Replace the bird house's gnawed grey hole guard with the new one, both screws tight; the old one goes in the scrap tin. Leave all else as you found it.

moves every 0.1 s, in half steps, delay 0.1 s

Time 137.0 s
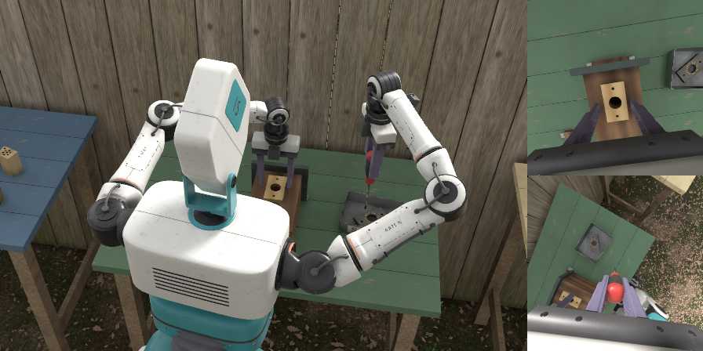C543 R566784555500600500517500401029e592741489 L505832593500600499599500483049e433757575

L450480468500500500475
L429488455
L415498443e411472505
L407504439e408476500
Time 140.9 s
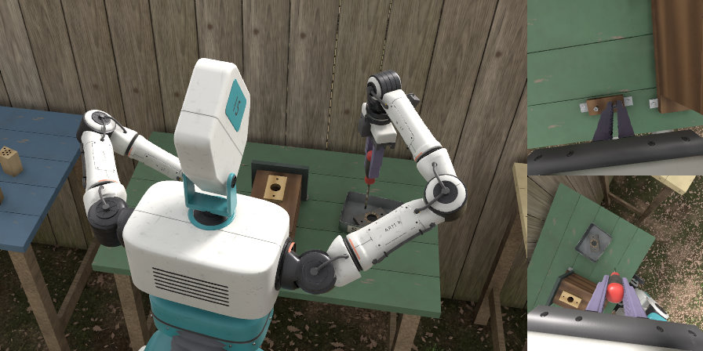C543 R566784555500600500517500401029e592741489 L456865561501600500599499483010e388767577

L501462502
L503462503
L511446509e503464495
L519424515
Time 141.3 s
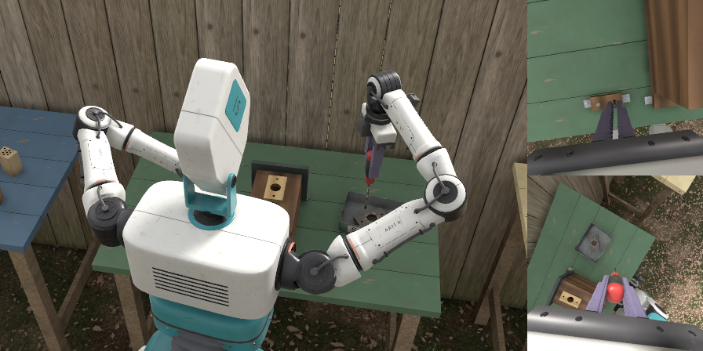C543 R566784555500600500517500401029e592741489 L457855562501600500599499483010e387761575

L528408523
L534404527
L539408532
L544418534501500502500
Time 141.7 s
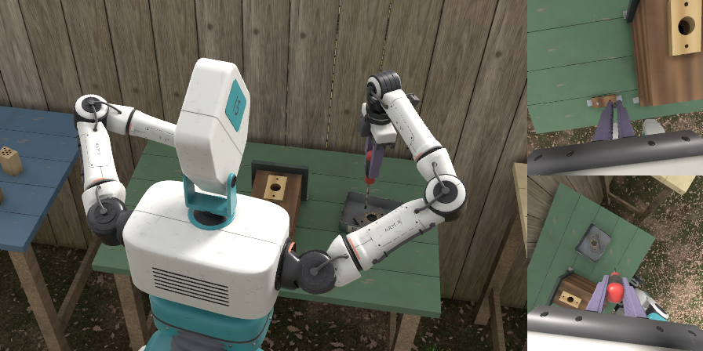C543 R566784555500600500517500401029e592741489 L464834568501600500599499483010e390751574

L556440545
L568460556
L576476562
L584486566
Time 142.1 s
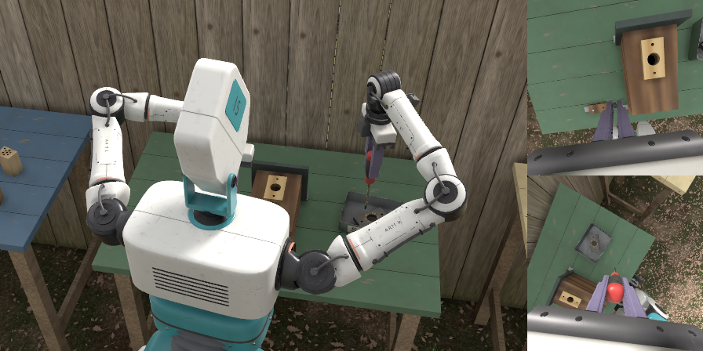C543 R566784555501600500517500401029e592741489 L479824579499600499599500483010e404748576

L585490570e589502501
L585492570
L583496568
L577504564
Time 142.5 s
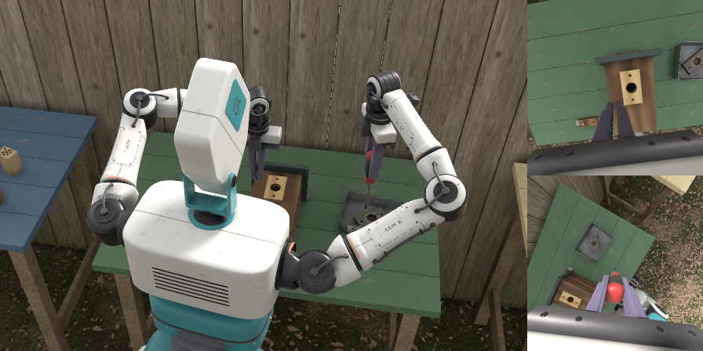C543 R566784555501600500517500401029e592741489 L497822594499600499599500483010e425751575

L561524552
L544542539
L524540524
L510528512
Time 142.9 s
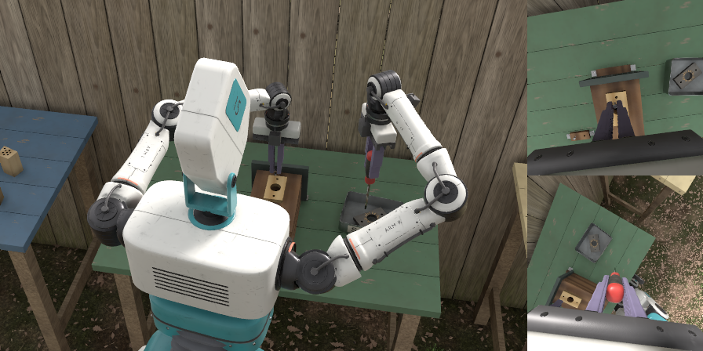C543 R566784555500600500517500401029e592741489 L508829602500600499599500483010e439758573

L503516503
L501506502
hold
hold
hold
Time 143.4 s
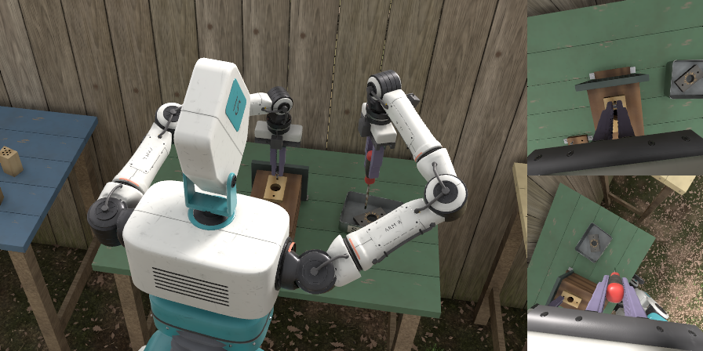C543 R566784555500600500517500401029e592741489 L508831603500600500599500483010e439759573

L500500500499500498500
L501502502498500492500
L499506503497500490500
L498508501498500494500
L499508498
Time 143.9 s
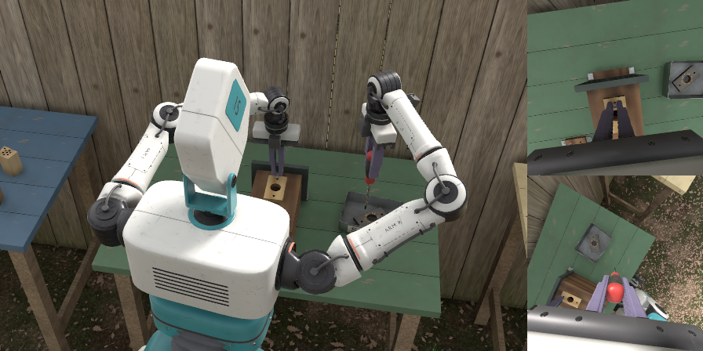C543 R566784555500600500517500401029e592741489 L508832603505600499598495483010e435759574

L501510497
L500510500
L500510500
L500508500
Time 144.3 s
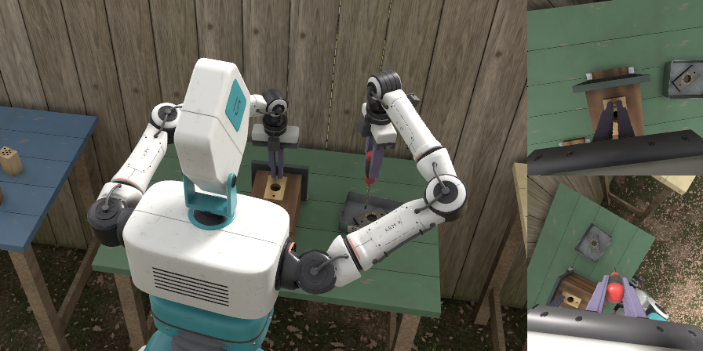C543 R566784555500600500517500401029e592741489 L508834603505600499598495483010e435761574

L500508500
L500508500500500500515
hold
hold
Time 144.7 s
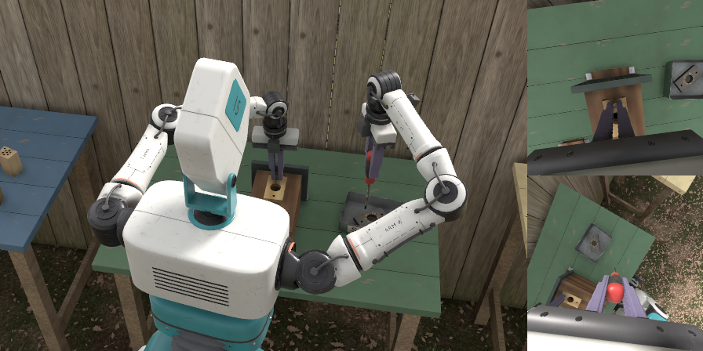C543 R566784555500600500517500401029e592741489 L508835603505600499598495483010e436761575

hold
hold
hold
hold
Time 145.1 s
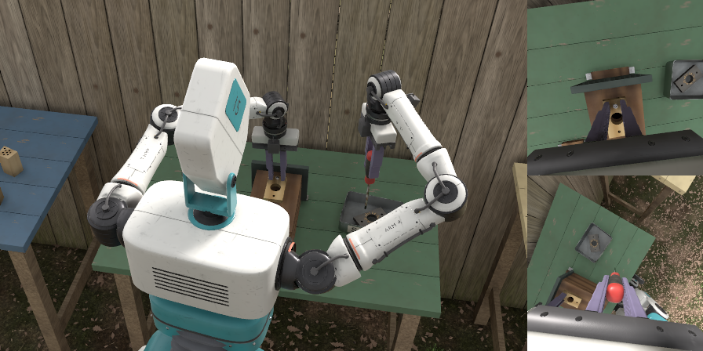C543 R566784555500600500517500401029e592741489 L508835603505600499598495483025e435761575

hold
L500482500
L500466500
L497464499
L492474494
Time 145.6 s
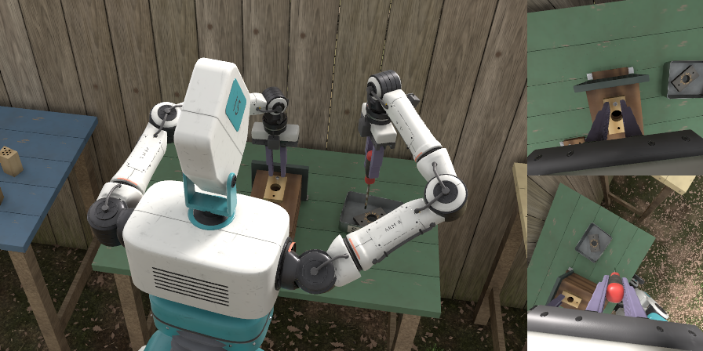C543 R566784555500600500517500401029e592741489 L508830603505600499598495483025e435759574

L474480483
L453482471
L432492457501500502500
L418504446
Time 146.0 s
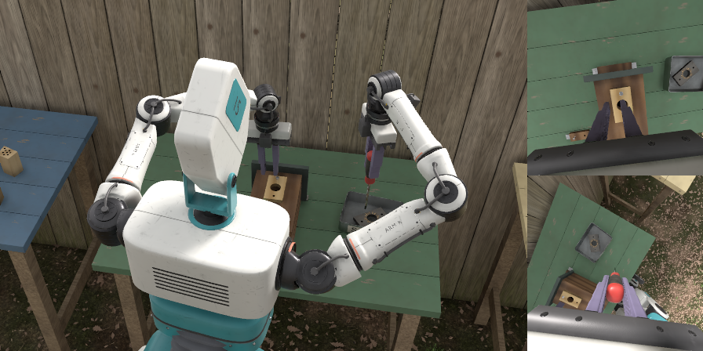C543 R566784555500600500517500401029e592741489 L500826598505600499598495483025e427755576

L411510444
L411512444499500503500
L410514442
L413516444499500504500e420490487
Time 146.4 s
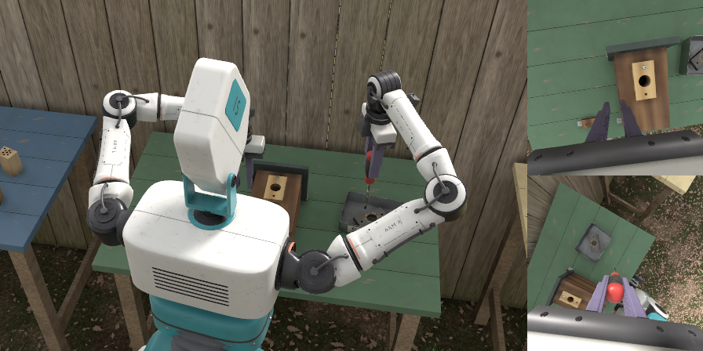C543 R566784555500600500517500401029e592741489 L481828586504600500598496483025e407752577

L416528447
L422542451
L427556454499500503500
L432566457499500504500
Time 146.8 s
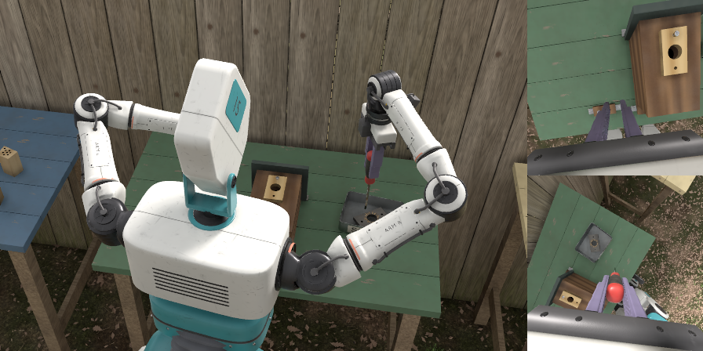C543 R566784555500600500517500401029e592741489 L461838573503600501599498483025e386754573

L434570458
L439572461
L450572468e472530492
L463566476
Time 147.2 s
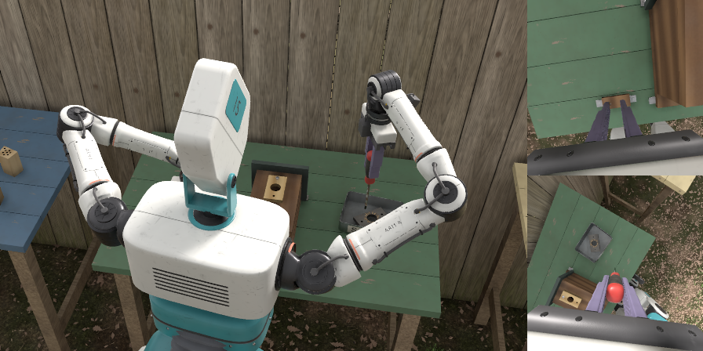C543 R566784555500600500517500401029e592741489 L448854564501600500599499483025e377761571

L479548486501500502500
L489530493
hold
L500502500
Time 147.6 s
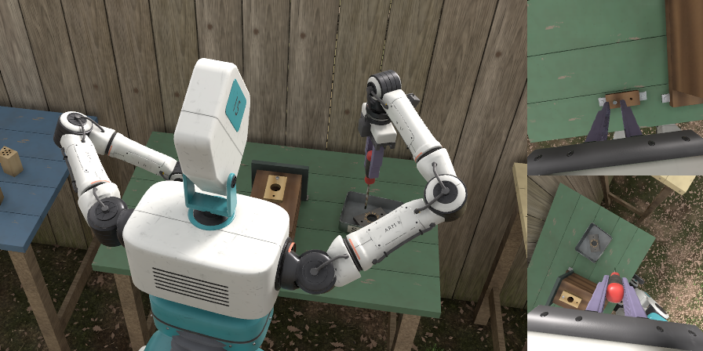C543 R566784555500600500517500401029e592741489 L445861562500600501599500483025e376765571

hold
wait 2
L500508500
L501514502
L499520503
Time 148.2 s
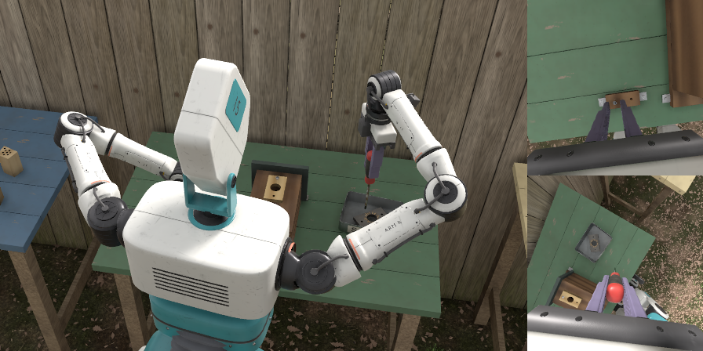C543 R566784555500600500517500401029e592741489 L445862562500600501599500483025e376765572

L500524500
L500520500
L500512500
hold
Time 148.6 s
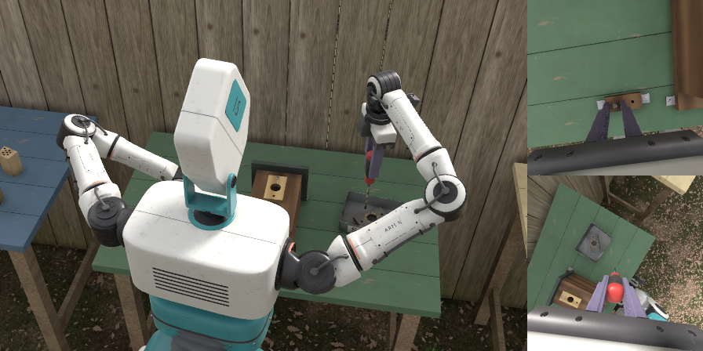C543 R566784555500600500517500401029e592741489 L445866563500600501599500483025e377768572

hold
L500500500500500500475
hold
hold
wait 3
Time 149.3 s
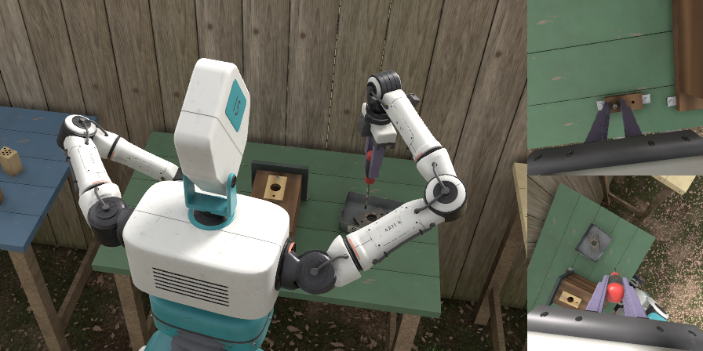C543 R566784555500600500517500401029e592741489 L445867563500600501599500483011e377768572

hold
hold
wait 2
L500482500
L500466500
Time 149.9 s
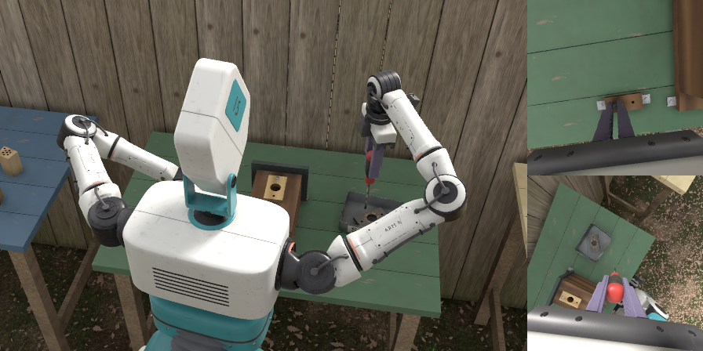C543 R566784555500600500517500401029e592741489 L445865563500600501599500483010e377767572

L500464500
L505466503
L517452507e511470501
L531434511e522460503
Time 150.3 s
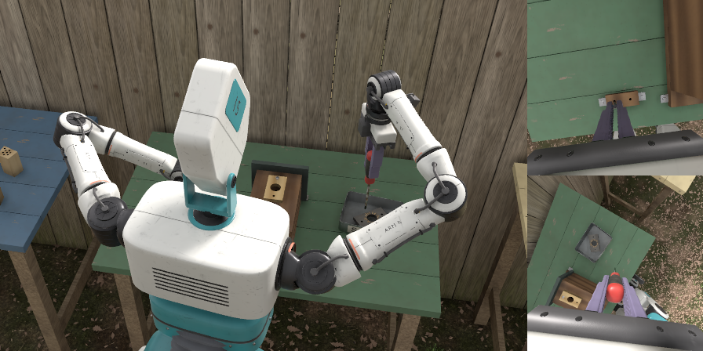C543 R566784555500600500517500401029e592741489 L447856563500600501599500483010e376762571

L545424515e532458507
L552422519e542460508
L557420522e544460507
L560422523e548462506
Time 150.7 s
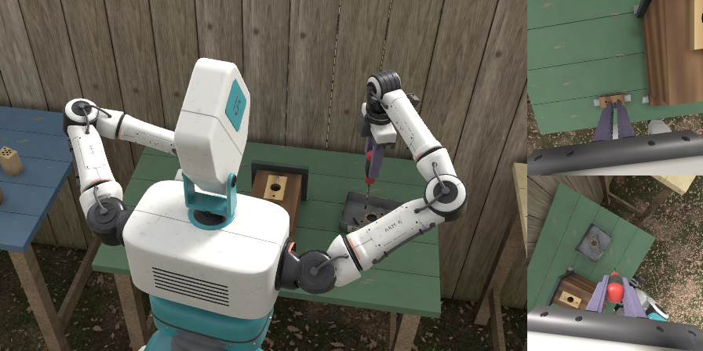C543 R566785555500600500517500401029e592741489 L456841567500600501599500483010e382755572

L564430524e554466506
L569440526
L579458530
L586474532500500500500
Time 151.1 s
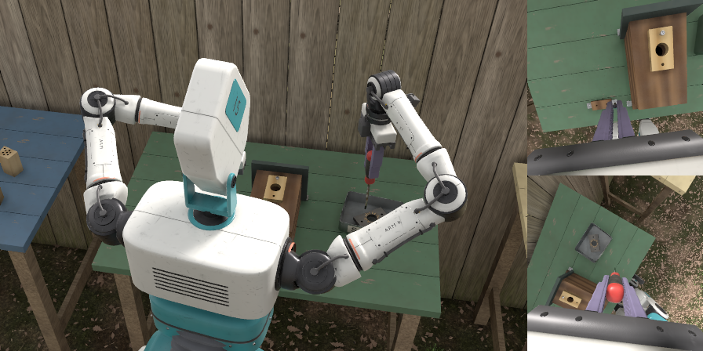C543 R566784555501600500517500401029e592741489 L473825573500600500599500483010e399747574

L591482534
L593486535
L591494534
L584506532
